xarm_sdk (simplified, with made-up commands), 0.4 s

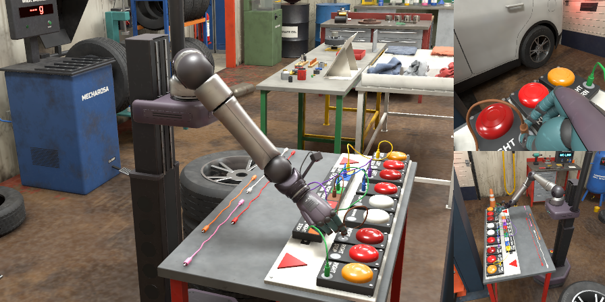R 637 -280 66, 53 38 -76, 58 -82 0, 1, tips 12 35 124, 16 57 126, 7 45 62, -10 43 56, -22 42 51. Base. Camera 877 -1640 764, -37 87 -33, 92 38 -2
arm.set_servo_cartesian([636.8, -279.8, 65.9, 179.9, -40.8, 35.3])
arm.set_gripper_position(6)
arm.move_thumb(11.9, 35.4, 124.4)
arm.move_index(15.8, 57.1, 126.0)
arm.move_middle(6.6, 45.0, 62.1)
arm.move_ring(-9.8, 43.3, 55.8)
arm.move_little(-21.9, 42.2, 51.0)
base.move(0.0, 0.0, 0.0)

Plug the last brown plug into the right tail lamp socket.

arm.set_servo_cartesian([636.0, -279.5, 53.8, 176.7, -40.6, 37.4])
arm.set_gripper_position(0)
arm.move_thumb(16.1, 49.0, 120.5)
arm.move_index(18.0, 43.6, 121.3)
arm.move_middle(6.6, 45.0, 62.9)
arm.move_ring(-9.9, 43.5, 55.7)
arm.move_little(-21.4, 41.8, 51.3)
base.move(-0.2, 0.1, 0.0)
